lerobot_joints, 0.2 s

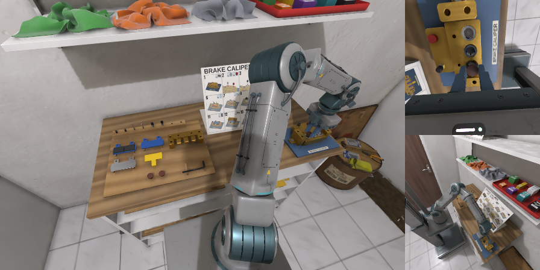R joints 20 41 -55 94 36 64 5, 347 -447 77, 0 0 -100, -100 0 0, 22. Torso joints 462. Base. Head -15 49. Camera -1 129 611, 64 -17 -75, -26 -96 0
{"j1.pos": 20.5, "j2.pos": 40.7, "j3.pos": -54.6, "j4.pos": 94.4, "j5.pos": 35.9, "j6.pos": 63.9, "j7.pos": 5.3, "grip.pos": 20, "t1.pos": 461.8, "forward.pos": 0.0, "left.pos": 0.0, "turn_left.pos": 0.0, "pan.pos": -15.2, "tilt.pos": 48.6}

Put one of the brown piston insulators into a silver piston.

{"j1.pos": 20.9, "j2.pos": 41.2, "j3.pos": -54.0, "j4.pos": 94.4, "j5.pos": 36.4, "j6.pos": 63.9, "j7.pos": 5.1, "grip.pos": 0, "t1.pos": 461.8, "forward.pos": 0.1, "left.pos": 0.1, "turn_left.pos": 0.0, "pan.pos": -15.1, "tilt.pos": 48.6}
